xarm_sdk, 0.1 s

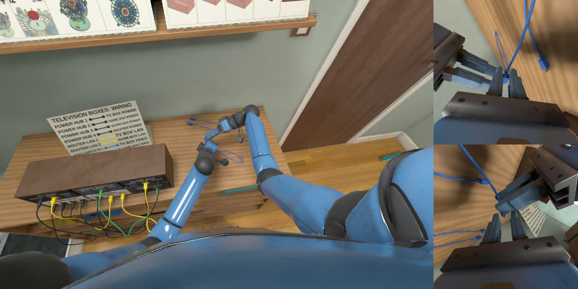R 584 -62 131, 2 82 -57, -52 49 70, 24. L 557 -53 107, 81 -19 -56, -34 62 -70, 17. Base. Camera 98 -11 833, 52 -9 -85, -17 -99 0
right.set_servo_cartesian([584.3, -62.1, 130.6, 129.1, 26.0, -161.5])
right.set_gripper_position(218)
left.set_servo_cartesian([557.2, -53.3, 107.2, -128.4, 26.0, -122.3])
left.set_gripper_position(153)
base.move(0.0, 0.0, 0.0)

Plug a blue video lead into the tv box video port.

right.set_servo_cartesian([583.8, -72.2, 136.3, 129.0, 26.0, -161.4])
right.set_gripper_position(216)
left.set_servo_cartesian([557.5, -51.6, 106.4, -128.5, 25.9, -122.2])
left.set_gripper_position(0)
base.move(0.0, -0.2, 0.0)
